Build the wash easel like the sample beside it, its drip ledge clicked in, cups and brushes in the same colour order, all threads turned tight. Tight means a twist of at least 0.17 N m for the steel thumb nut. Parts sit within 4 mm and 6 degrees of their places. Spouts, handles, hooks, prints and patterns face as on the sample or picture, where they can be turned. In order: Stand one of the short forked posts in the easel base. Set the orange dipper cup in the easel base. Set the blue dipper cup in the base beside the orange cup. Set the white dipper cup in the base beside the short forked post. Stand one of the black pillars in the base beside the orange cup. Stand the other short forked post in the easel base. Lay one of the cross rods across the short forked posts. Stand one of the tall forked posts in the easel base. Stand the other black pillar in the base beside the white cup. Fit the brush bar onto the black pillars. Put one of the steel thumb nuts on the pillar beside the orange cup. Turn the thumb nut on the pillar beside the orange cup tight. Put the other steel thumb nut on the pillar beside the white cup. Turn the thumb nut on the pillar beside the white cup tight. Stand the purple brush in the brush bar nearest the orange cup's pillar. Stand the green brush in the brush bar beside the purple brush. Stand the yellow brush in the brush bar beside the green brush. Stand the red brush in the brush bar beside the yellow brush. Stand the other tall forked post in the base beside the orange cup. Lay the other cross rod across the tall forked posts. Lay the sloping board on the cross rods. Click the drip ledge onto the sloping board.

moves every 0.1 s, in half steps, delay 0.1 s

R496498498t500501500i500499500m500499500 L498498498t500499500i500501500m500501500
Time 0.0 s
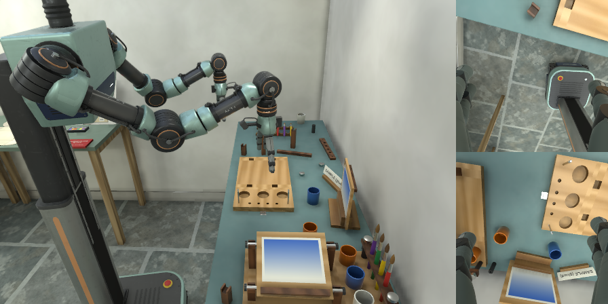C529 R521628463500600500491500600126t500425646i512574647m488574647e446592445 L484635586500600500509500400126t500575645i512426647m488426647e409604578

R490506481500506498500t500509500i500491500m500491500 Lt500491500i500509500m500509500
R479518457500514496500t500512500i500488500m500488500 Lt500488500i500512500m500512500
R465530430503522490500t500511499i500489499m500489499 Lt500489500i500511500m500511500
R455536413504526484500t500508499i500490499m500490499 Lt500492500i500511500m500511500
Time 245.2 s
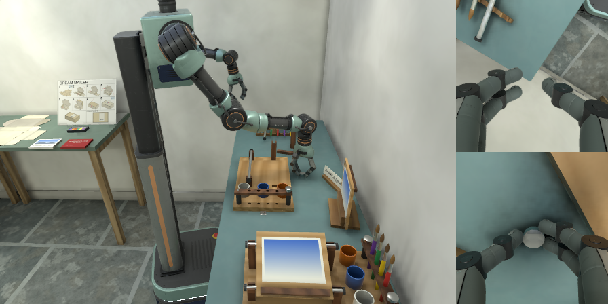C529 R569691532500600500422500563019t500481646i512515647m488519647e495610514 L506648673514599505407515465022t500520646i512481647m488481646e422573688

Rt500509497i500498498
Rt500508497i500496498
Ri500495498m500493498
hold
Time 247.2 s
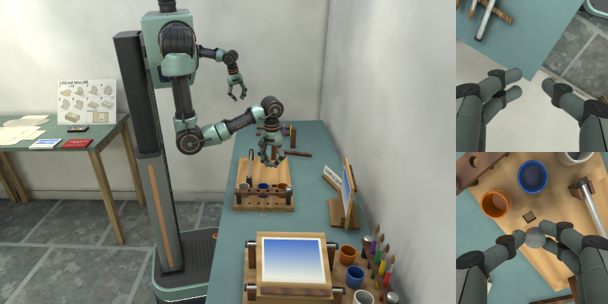C529 R529661505501600500418501558015t500485645i512515646m488518647e455623493 L506648673514599505407515465022t500520646i512481647m488481646e422573688

R409500436500470502500
R408500434500464502500
R407502436502462500500
R407508436502462500500
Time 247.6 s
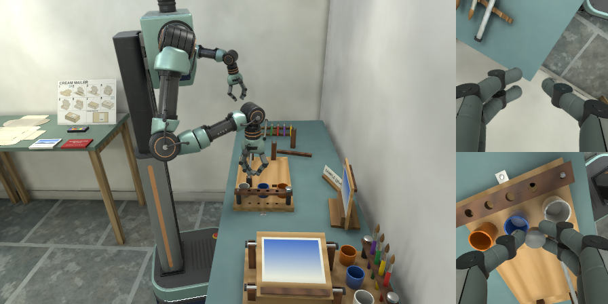C529 R513661494501600500409501541015t500485645i512515646m488518647e438615468 L506648673514599505407515465022t500520646i512481647m488481646e422574688

R425518451502468500500
R452532470500474500500
R480532486500484500500
R492518497500492502500
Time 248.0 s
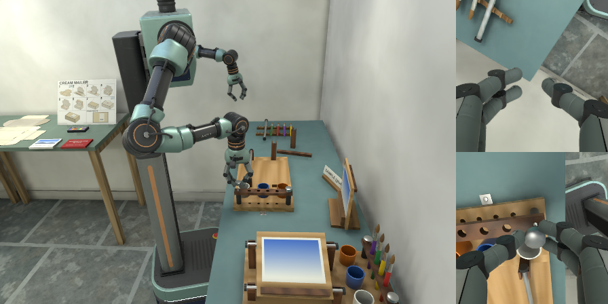C529 R497666483501600501402500518015t500485645i512515646m488518647e430595443 L506648672514599506407515465022t500520646i512481647m488481646e422574688

hold
hold
hold
hold
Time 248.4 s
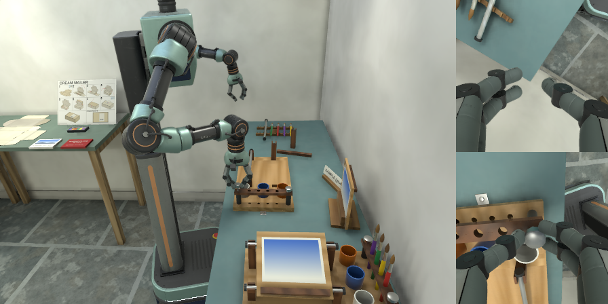C529 R497667483500600501401500516015t500485645i512515646m488518647e429596444 L506648673514599505407515465022t500520646i512481647m488481646e422574688

R502502498
R502506498
R502504500
hold
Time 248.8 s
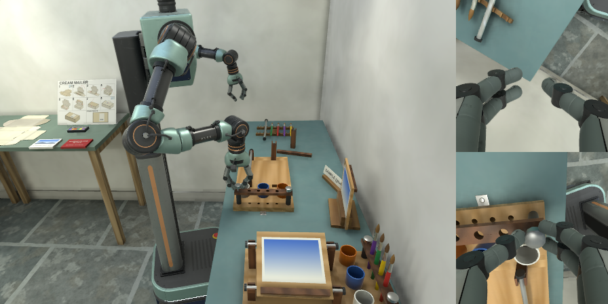C529 R497668483500600501401499516015t500485645i512515646m488518647e429597445 L506648672514599505407515465022t500520646i512481647m488481646e422574688

R500502500m500489496
R498506498
R498508498
R498508500
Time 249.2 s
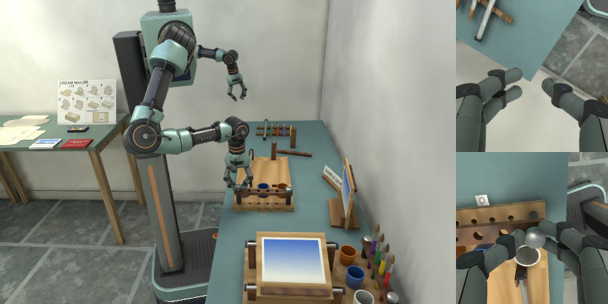C529 R497669483500600501401500516015t500485645i512515646m488518647e428598446 L506648672514599505407515465022t500520646i512481647m488481646e422574688

hold
hold
hold
R500500498500506500500
R500502498500518500500
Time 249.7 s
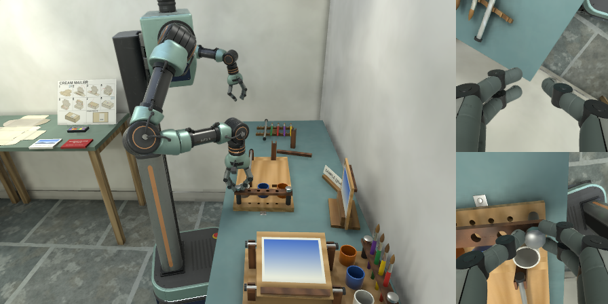C529 R497670483500600501401500516015t500485645i512515646m488518647e428598447 L506648672514599505407515465022t500520646i512481647m488481646e422574688

R498502498498556500500
R496502497498594500500
R496502497500618500500
R496502497500622498500
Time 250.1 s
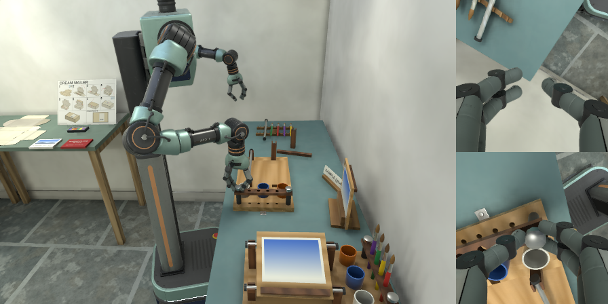C529 R497671483500600500413500549015t500485645i512515646m488518646e427599448 L506648672514599505407515465022t500520646i512481647m488481646e422574688

R496500499500622500500
R498500500500622500500
R498500500500624500500
R498500500500622500500
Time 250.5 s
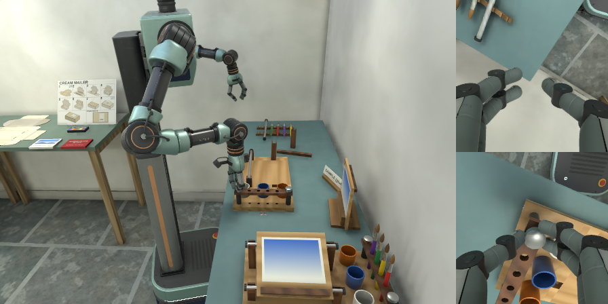C529 R496671483500600500480500598014t500485645i512515646m488518646e427598447 L506648672514599505407515465022t500520646i512481647m488481646e422574688

R500500500500620500500
R500502500500624500500
R502502500500624500500 L500498498
R502500500500622500500
